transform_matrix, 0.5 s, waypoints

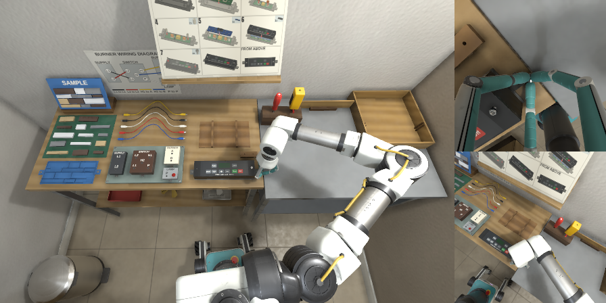R 427 -220 11, 0 0 -100, -97 -24 0, 3, tips 0 -8 199, 7 4 199, -8 5 199. Camera 101 -17 957, 43 -6 -90, -15 -99 0
matrix: 0.240 -0.971 0.000 0.427 -0.971 -0.240 -0.003 -0.220 0.003 0.001 -1.000 0.011; gripper: 0.003; thumb: 0.000 -0.008 0.199; index: 0.007 0.004 0.199; middle: -0.008 0.005 0.199

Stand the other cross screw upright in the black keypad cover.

matrix: 0.241 -0.971 -0.002 0.434 -0.971 -0.241 -0.004 -0.205 0.003 0.003 -1.000 0.067; gripper: 0.000; thumb: 0.000 -0.005 0.199; index: 0.003 0.002 0.198; middle: -0.005 0.003 0.198
